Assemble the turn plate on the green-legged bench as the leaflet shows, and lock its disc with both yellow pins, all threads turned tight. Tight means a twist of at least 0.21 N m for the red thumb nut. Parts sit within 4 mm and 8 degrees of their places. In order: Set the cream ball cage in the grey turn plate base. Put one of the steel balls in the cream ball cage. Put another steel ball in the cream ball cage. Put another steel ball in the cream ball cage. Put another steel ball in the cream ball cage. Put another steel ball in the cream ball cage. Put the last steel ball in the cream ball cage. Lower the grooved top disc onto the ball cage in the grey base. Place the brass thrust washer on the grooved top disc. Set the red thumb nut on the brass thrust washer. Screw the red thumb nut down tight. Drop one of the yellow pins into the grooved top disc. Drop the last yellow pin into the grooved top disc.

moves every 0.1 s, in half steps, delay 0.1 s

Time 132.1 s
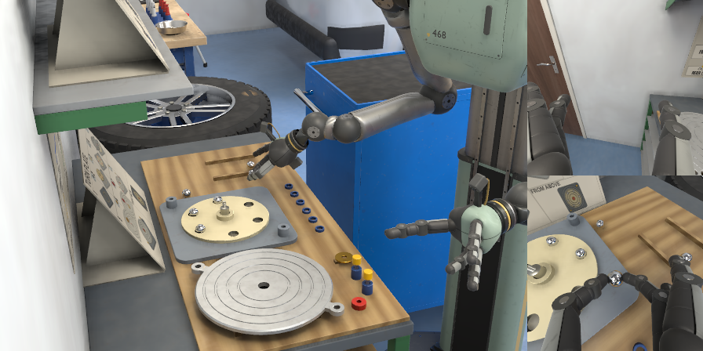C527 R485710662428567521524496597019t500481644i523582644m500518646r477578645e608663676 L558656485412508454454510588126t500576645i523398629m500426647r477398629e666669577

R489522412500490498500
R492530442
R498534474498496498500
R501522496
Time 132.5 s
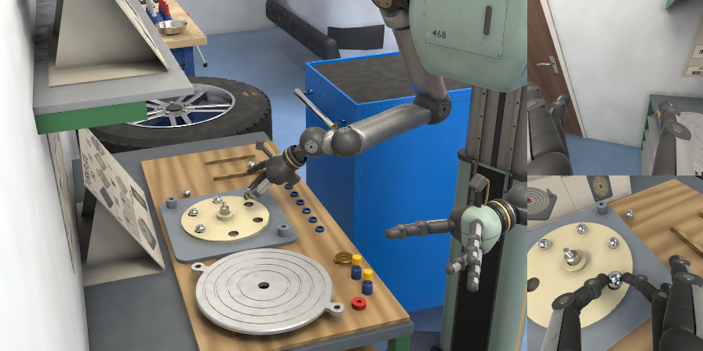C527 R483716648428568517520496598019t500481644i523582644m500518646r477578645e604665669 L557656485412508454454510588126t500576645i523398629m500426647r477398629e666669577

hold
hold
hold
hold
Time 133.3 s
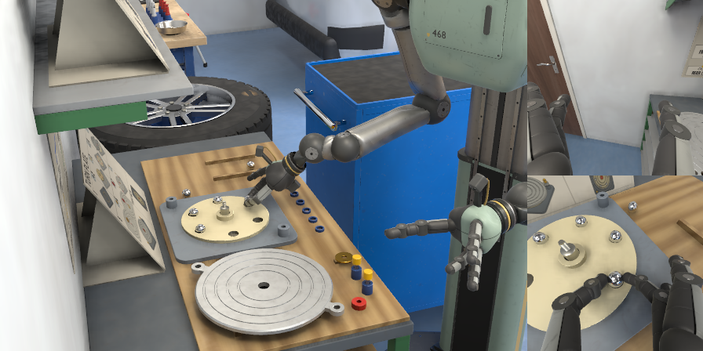C527 R483719649428568516519497598022t500480645i523582644m500520647r477578645e604665670 L558656485412508454454510588126t500576645i523398629m500426647r477398629e666669577

Rt500499500m500500499
Rt500499500m500500499
Rt500494500i500508495m500505500r500510495
R500496502t500491500i500512492m500509501r500514492
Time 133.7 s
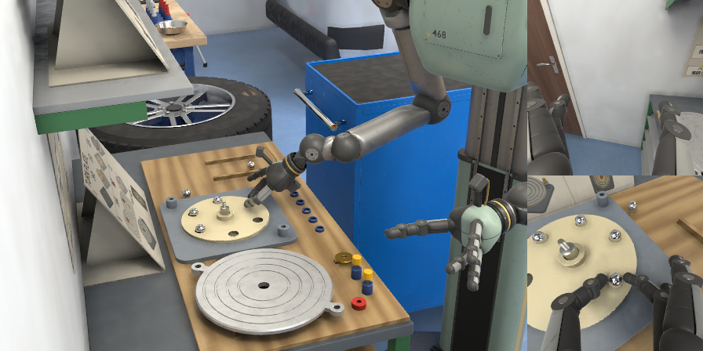C527 R484719649428568516519497598024t500478645i523583643m500520646r477579645e604665670 L558656485412508454454510588126t500576645i523398629m500426647r477398629e666669577

R500480502t500491500i500516489r500514492
R502462508500504502500i500512491r500513491e500500498
R502454528500514500500i500509493m500503500r500512491e486504509
R499454553500526500500i500506495r500510492e477508505
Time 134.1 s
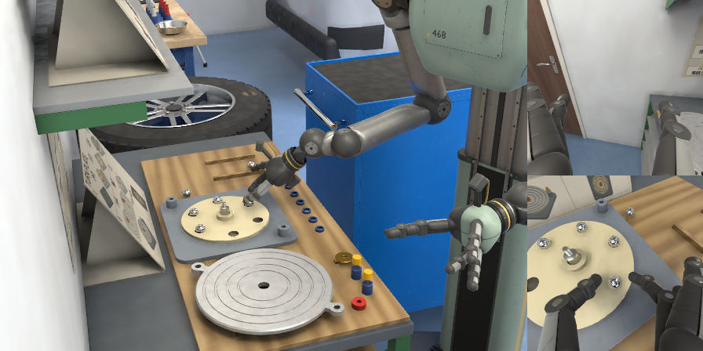C527 R484713651429568520524497597040t500470645i523599632m500528647r477595635e603665670 L558656485412508454454510588126t500576645i523398629m500426647r477398629e666669577

R498468566498532500500e478510484
R499484572498536498500e480510472
R499494572500538498500r500502499e475510469
R499496574500538500500
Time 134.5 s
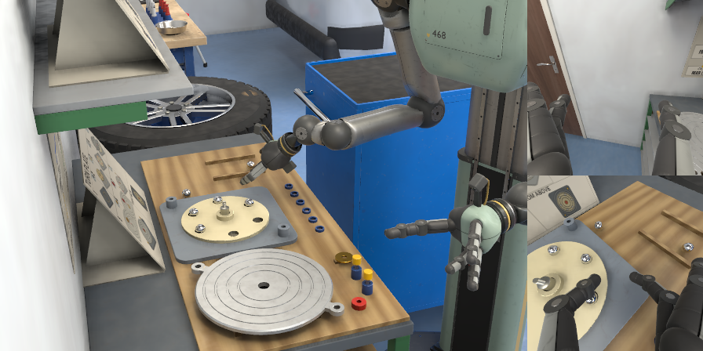C527 R483709666437568536547498588042t500470645i523602629m500529647r477602629e598667666 L558656485412508454454510588126t500576645i523398629m500426647r477398629e666669577

R499498574500536500500
R499500574500536498500e465508462
R499500572498536498500e459508462
R499500574498538500500e452508467
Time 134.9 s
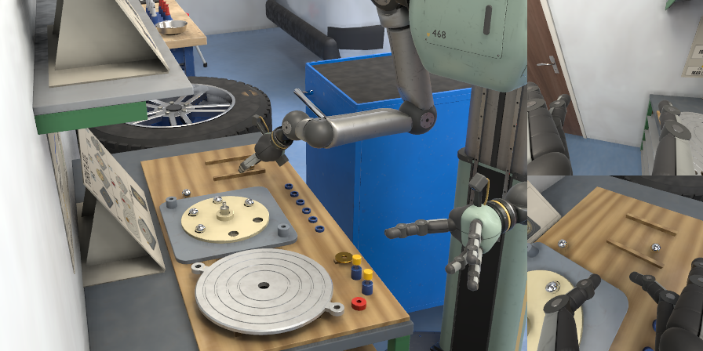C527 R483709680447569549567498574042t500469645i523602629m500529647r477603629e593669662 L558656485412508454454510588126t500576645i523398629m500426647r477398629e666669577

R497500572500536500500e448506460
R497500574500536498500e444502449
R499504574498538498500e439500452
R499508572498536500500e435498457
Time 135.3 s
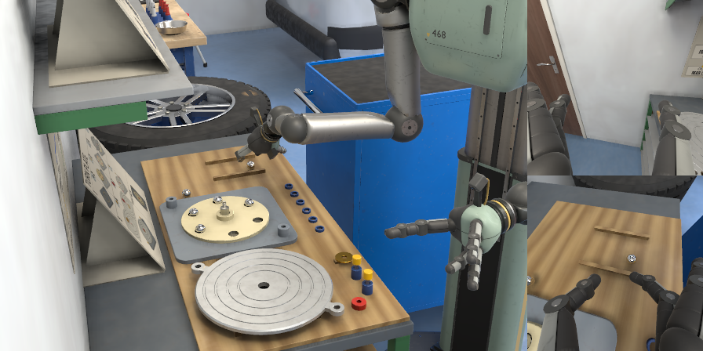C527 R482709698465570562586498551042t500469645i523602629m500529647r477603629e579670651 L558656485412508454454510588126t500576645i523398629m500426647r477398629e666669577

R499518572500536500500e432496457
R499528564500532498500e437494475
R499534543500522500500
R501532522500510500500
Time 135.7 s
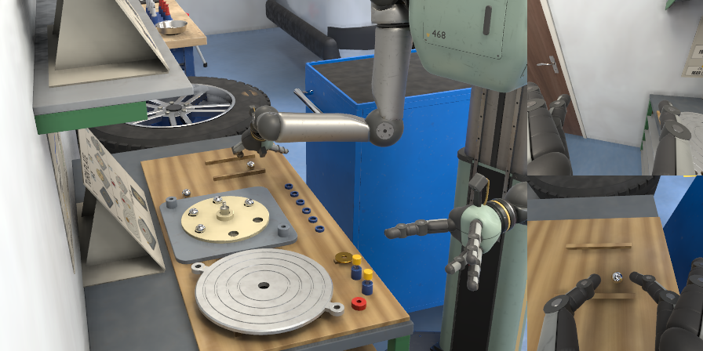C527 R482715711480571568595498530042t500469645i523602629m500529647r477603629e567669646 L557656485412508454454510588126t500576645i523398629m500426647r477398629e666669577

R504520507
hold
hold
hold
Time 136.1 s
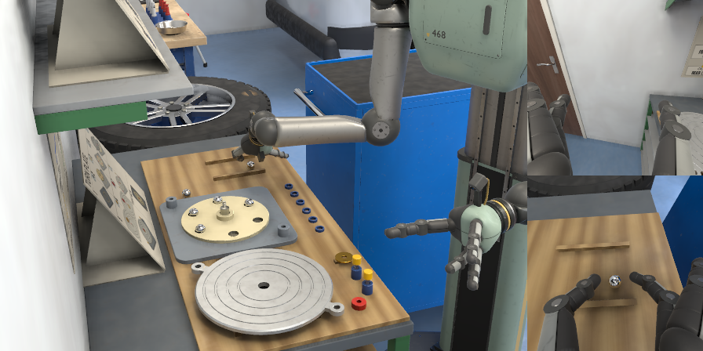C527 R482718712481571568596498529042t500469645i523602629m500529647r477603629e567669646 L558656485412508454454510588126t500576645i523398629m500426647r477398629e666669577

hold
R500516502t500501500m500498500
R499532504t500505500m500495500
R499532504t500508500m500491500
R500524502t500511500m500489500
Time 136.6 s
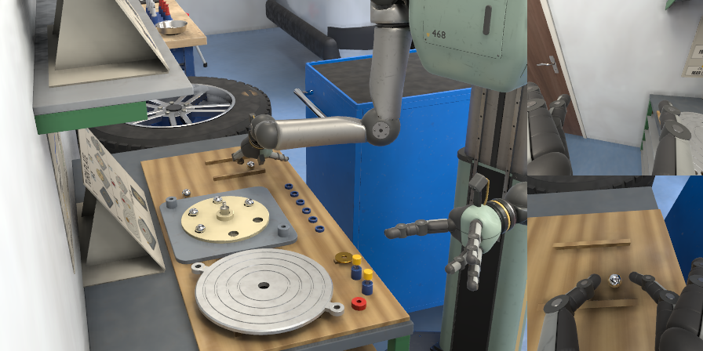C527 R482722713481571568596498529037t500471645i523602629m500526647r477603629e567669647 L558656485412508454454510588126t500576645i523398629m500426647r477398629e666669577

R502512500t500511500m500489500
Rt500503499i500499500m500495498
R502500500t500508497i500495504m500487495r500497502
Rt500512495i500494505m500479491r500494505
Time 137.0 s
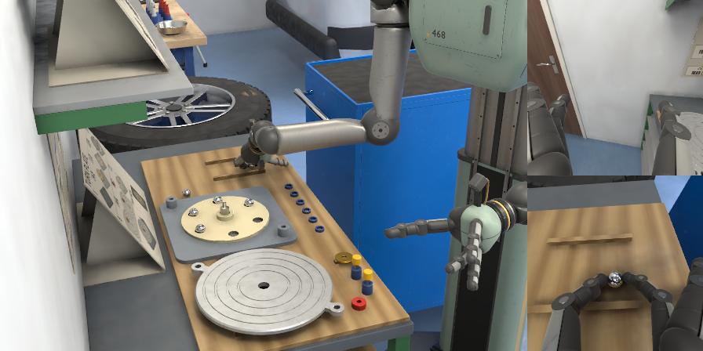C527 R482725712481571568596498529022t500479645i523601630m500519647r477603629e567669647 L557656485412508454454510588126t500576645i523398629m500426647r477398629e666669577

Rt500514495i500494505r500494505
R500494500t500514495i500494505m500480492r500494505
R500478500i500493505r500494505
R499458496500498500500i500493504m500480492r500493505
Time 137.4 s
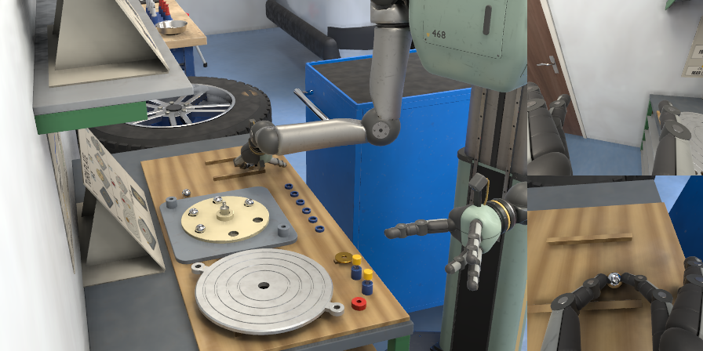C527 R482724712481571568596498529020t500480644i523595636m500517646r477596635e567669647 L557656485412508454454510588126t500576645i523398629m500426647r477398629e666669577

R497448476500486500500t500514495i500493504r500493505
R492448455500472500500i500493504
R490462443502464498500i500493504r500495503e548504506
R485476442502462500500e549506530
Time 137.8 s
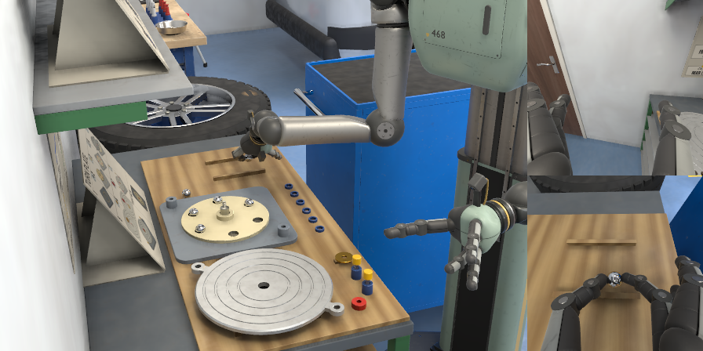C527 R480714706472571565591498542019t500480644i523586640m500517646r477589640e573669646 L557656485412508454454510588126t500576645i523398629m500426647r477398629e666669577

R485488442502462500500i500494503e549506539
R485492442502462498500i500494503r500497502e545504546
R485492440502460498500e539500541
R485492440500462498500e538498527
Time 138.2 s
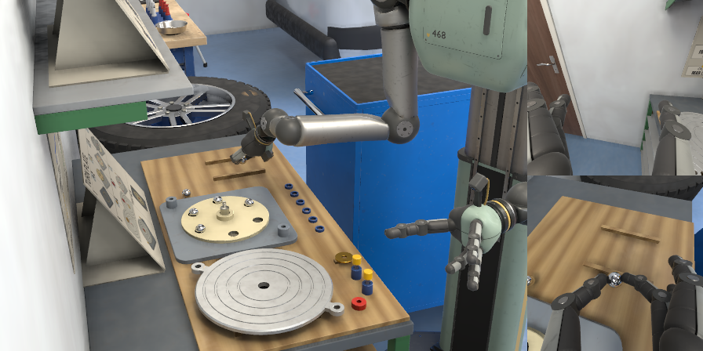C527 R477711692455570555575495566019t500480644i523580644m500517646r477585642e583670654 L558656485412508454454510588126t500576645i523398629m500426647r477398629e666669577

R485492440500462500500
R485492442500462500500r500501499
R485492442500462498500
R485490442502462498500
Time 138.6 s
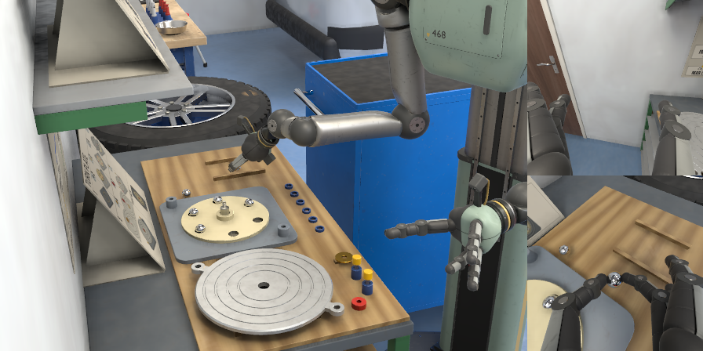C527 R473710679442571541553494585019t500480644i523578645m500517646r477584643e590669658 L558656485412508454454510588126t500576645i523398629m500426647r477398629e666669577

R486490444502460500500r500498501
R485488440500462500500
R492482432500470498500e503500512
R495478421500480498500e487504488
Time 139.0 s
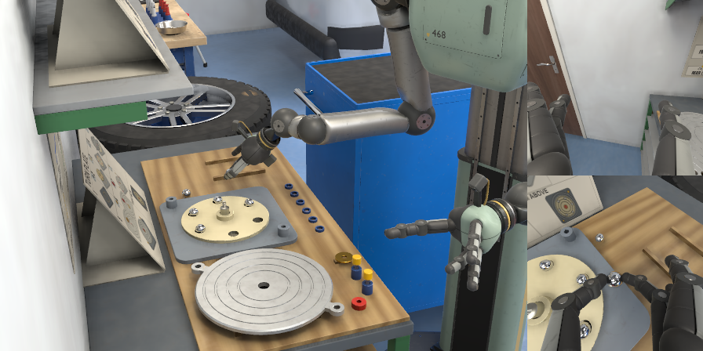C527 R469708665434571524528493596019t500480644i523578645m500517646r477583643e592669662 L558656485412508454454510588126t500576645i523398629m500426647r477398629e666669577

R502484405500494498500e471506471
R510492396502504498500e459504453
R513494389502508498500e452502447
R513498391502508498500e451500443
